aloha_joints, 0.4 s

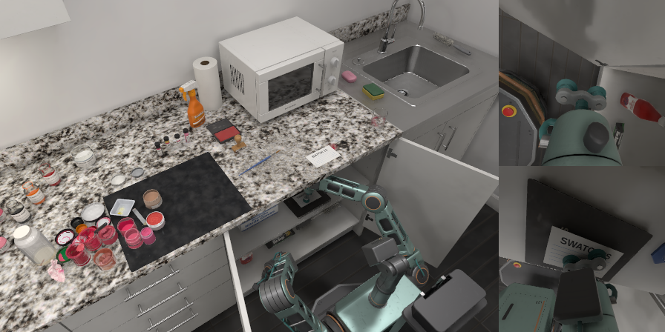R joints 137 0 37 62 63 -63 -70, 626 -124 550, 6 4 -100, 60 -80 0, 0. L joints 163 21 26 137 52 -26 79, 386 312 441, 8 32 -94, 100 -7 7, 40. Torso joints 36. Camera -172 627 1921, 61 -33 -72, -52 -85 -5
[2.848, 0.371, 0.445, 2.386, 0.916, -0.458, 1.383, 1.00, 2.393, -0.008, 0.649, 1.083, 1.095, -1.105, -1.215, 0.00, 0.036]

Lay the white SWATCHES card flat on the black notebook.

[2.848, 0.371, 0.445, 2.386, 0.916, -0.458, 1.383, 1.00, 2.377, -0.004, 0.650, 1.082, 1.083, -1.090, -1.215, 0.00, 0.036]
